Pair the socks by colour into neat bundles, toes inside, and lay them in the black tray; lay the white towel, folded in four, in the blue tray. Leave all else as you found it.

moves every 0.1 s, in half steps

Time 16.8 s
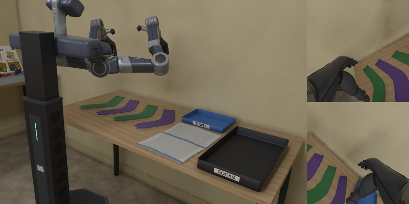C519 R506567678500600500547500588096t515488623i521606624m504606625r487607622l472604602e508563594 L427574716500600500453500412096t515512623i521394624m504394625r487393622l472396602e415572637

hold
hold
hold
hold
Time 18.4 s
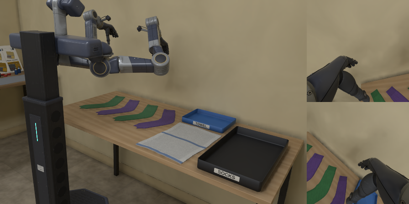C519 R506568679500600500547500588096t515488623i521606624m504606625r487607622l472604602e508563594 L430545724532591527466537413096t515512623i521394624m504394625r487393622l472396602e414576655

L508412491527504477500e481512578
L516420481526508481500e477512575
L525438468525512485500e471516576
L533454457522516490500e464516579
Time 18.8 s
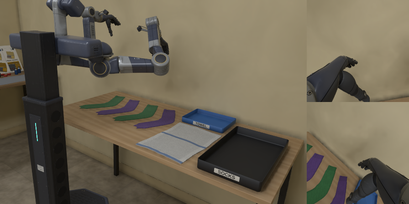C519 R506568679500600500547500588096t515488623i521606624m504606625r487607622l472604602e508563594 L436529720545579541467558425096t515512623i521394624m504394625r487393622l472396602e409579671

L540476449519520496500e458514578
L548500444514522503500e455516573
L554528443507524507500e452514568
L552556443501526515500e449514563
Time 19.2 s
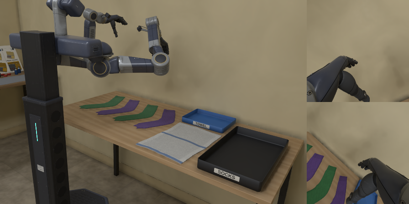C519 R506568679500600500547500588096t515488623i521606624m504606625r487607622l472604602e508563594 L447531708548578541453562437096t515512623i521394624m504394625r487393622l472396602e399581687

L547580446494524519500e448514557
L538598452487520524500e445512554
L524612460484518528500e446510547
L509620465480514531500e447510543
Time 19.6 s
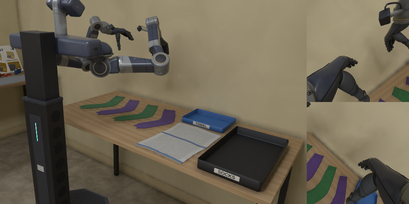C519 R506568679500600500547500588096t515488623i521606624m504606625r487607622l472604602e508563594 L454554698536589528434546440096t515512623i521394624m504394625r487393622l472396602e388584699

L497620471477508532500e450508537
L486614477478504530500e451506533
L479606482478502528500e456506526
L472594484479500526500e461506521
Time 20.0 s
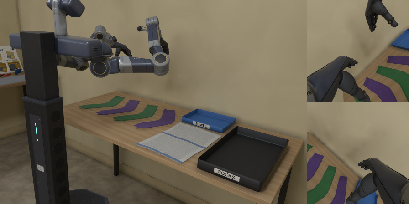C519 R506568679500600500547500588096t515488623i521606624m504606625r487607622l472604602e508563594 L451580693515598512425519436096t515512623i521394624m504394625r487393622l472396602e377585706

L472580488481498525500e468504516
L473562491484496519500e475504512
L477544492489496514500e482502509
L483528495494498509500e486498508
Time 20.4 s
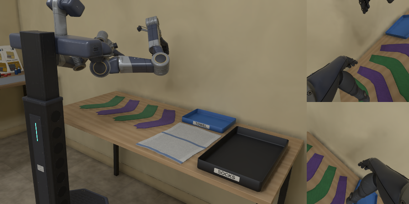C519 R506568679500600500547500588096t515488623i521606624m504606625r487607622l472604602e508563594 L446592691502600501425502433096t515512623i521394624m504394625r487393622l472396602e372586709

L491512496497500506500
hold
L498498500
hold
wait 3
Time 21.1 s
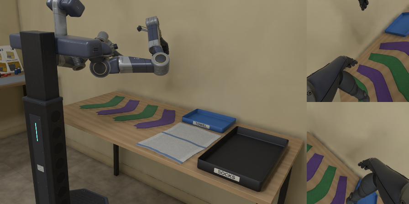C519 R506568679500600500547500588096t515488623i521606624m504606625r487607622l472604602e508563594 L445593691500600501425501433096t515512623i521394624m504394625r487393622l472396602e371586709

L494498497
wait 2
L496498499
hold
R498500500t500504501i500496501m500496500r500496500l500497502 L498500498t500496501i500504501m500504500r500504500l500503502
R500510502500498500500t500512501i500488501m500488500r500488500l500491505 L504504491t500489501i500512501m500512500r500512500l500509505e497494504
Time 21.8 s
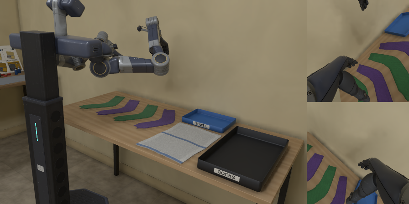C519 R506568679500600500547500588096t515488623i521606624m504606625r487607622l472604602e508563594 L445593690500600501425501433096t515512623i521394624m504394625r487393622l472396602e371586709

R504522503500496500500t500511501i500487501m500488500r500488500 L510514482500502500500i500513501m500512500r500512500e499484504
R511540506500494500500t500513500i500488500m500488500r500488500l501491504 L519526467500504498500t500487500i500512500m500512500r500512500l501509504e509494498
R517556509500492500500t500512500i500489500m500488500r500488500l501490503 L528538450500506498500t500488500i500511500m500512500r500512500l501510503
R522572514502490500500t500512500i500489500m500488500r500488500l501490502 L539548436500508500500t500487500i500511500m500512500r500512500l500510502
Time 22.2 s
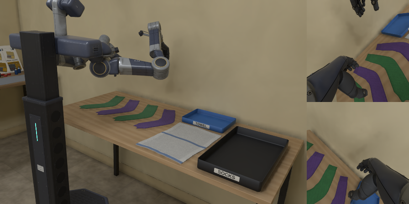C519 R509576680499600500543501590069t515505624i521588626m504590625r488590622l473592608e508570593 L449599684501600501424501436070t515496624i521412626m504410625r488410622l473408608e374585708

R525584517502488498500t500513500i500489500m500488500r500488500l500488501 L546554430500508500500t500486500i500511500m500512500r500512500l500512501
R527590517500488498500t500512500i500489500m500488500r500488500l500488500e493554493 L549558424500508500500t500488500i500511500m500512500r500512500l500512500
R527590517500488498500t500503500i500498500m500499500r500495500l500494500e491552492 L548558422500508498500t500496500i500502500m500501500r500506500l500506500
R525590517502488498500t501513498i500493499m500497499r500495500l500496500e489554496 L545560423500508498500t501486498i500507499m500504499r500505500l500504500
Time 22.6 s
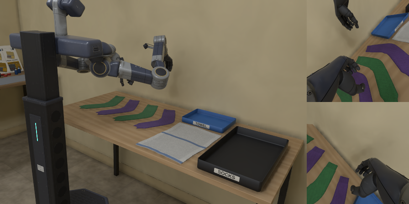C519 R516596684500600500535500594043t515518624i521576626m504577625r488576622l473577609e507582592 L460611668501600501420501440043t515482624i521424626m504424625r488424622l473423609e384590700

R525592517502486500500t500502500i500497500m500497500r500498500e486556499 L547560424500508498500t500498500i500503500m500503500
R527592517500486500500t500508499i500493499m500495499e485550503 L547560424500508498500t500492498i500508499m500505499
R527590519500488498500t499497500i500500501m500498500e485546505 L547558424500508498500t499504501i500500501m500502500
R527590519502488498500t500498500i500501500m500499500e486542508 L549558424498508500500i500499500e538524440
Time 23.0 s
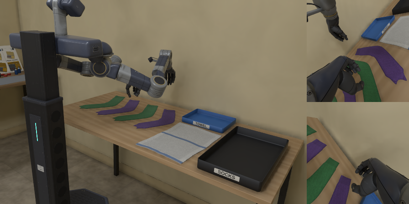C519 R522616689500600501525500597033t515524624i521571625m504574625r488574622l473576609e503593592 L471625651501600501416502445032t515475623i521429625m504426625r488426622l472424609e393593689

R527590517502488498500 L547558426498508500500e537522438
R525588517502488498500 L545560427500508498500e532516441
R524586515500488498500 L542560433501508496500
R518584512500492498500 L533562445500506498500
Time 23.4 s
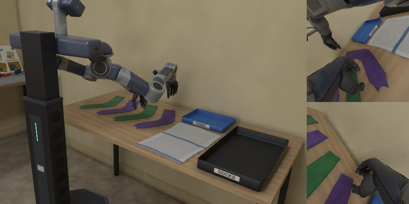C519 R528636693500600501516499599037t515521624i521573625m504573625r488574622l473576609e500601595 L482638635501600501413502450038t515479625i521427625m504426625r488426622l472424609e401597676

R513578509500494500500 L524562462500504498500
R505566505500496500500 L512556478
R500552502 L504548489
R498534500502500498500 L499534496
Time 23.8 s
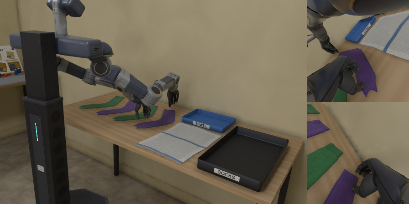C519 R530651694500600501513499599037t515521624i521573625m504573625r488574622l473576609e497607597 L486651630502600501412502452038t515480625i521427625m504426625r488426622l472424609e402601669

R498520500 L498522498500502500500
R498508500 L498510500
hold
hold
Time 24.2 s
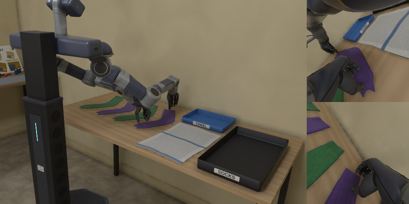C519 R530654694500600502513498599037t515521624i521573625m504573625r488574622l473576609e496608597 L486654629502600501412502453038t515480625i521427625m504426625r488426622l472424609e402603669

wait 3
R496496497
hold
R496496499
hold
hold
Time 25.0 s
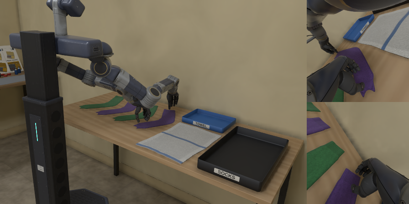C519 R530654694500600502513498599037t515521624i521573625m504573625r488574622l473576609e496608597 L486654629502600501412502453038t515480625i521427625m504426625r488426622l472424609e401603669

R496510497e502498500 L496510499500500498500e500500502
R494522497 L494524497501500496500e498504500
R495530495 L494532497
R494530497 L494532497503500496500
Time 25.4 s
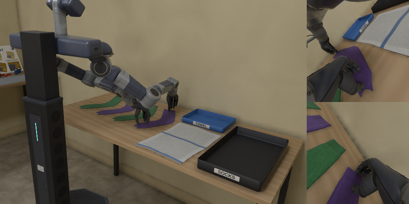C519 R530658694500600502513498599037t515521624i521573625m504573625r488574622l473576609e495609597 L486658629503600501412503453038t515480625i521427625m504426625r488426622l472424609e401604669

R496524497 L496526499
R498514500 L496516499
R498506500
L498510502t501500500
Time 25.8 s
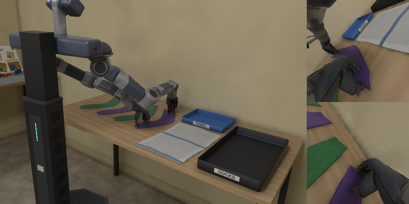C519 R530661693500600502513498599037t515521624i521573625m504573625r488574622l473576609e494611597 L485661629504600502412505453037t514479624i521427625m504426625r488426622l472424609e400605668

Rt500499501
L498510502
Rt500502500i500496500m500496500r500495500l500496500 Lt501497500i500504500m500503500r500504500l500504500
Rt500504500l500495500 Lt501496500i500505500m500504500r500505500l500505500
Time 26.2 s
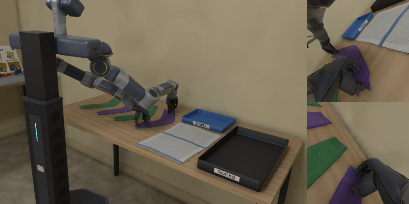C519 R530661694500600502513498599035t515521624i521571625m504572625r488572622l473574609e494610597 L485661629504600502412504453036t514479624i521429625m504428625r488428622l472426609e400605668

R496506497t500505500i500495500m500496500r500495500l500495500 L500510502m500504500r500505500l500505500
R497504495i500495500m500496500r500495500l500495500 L501510504i500505500m500504500r500505500l500505500
R497504493t500505500i500495500m500496500r500495500l500495500 L503510505t501501500i500505500m500504500r500505500l500505500
Rt500505500i500495500m500496500r500495500l500495500 L503510505i500505500m500504500r500505500l500505500
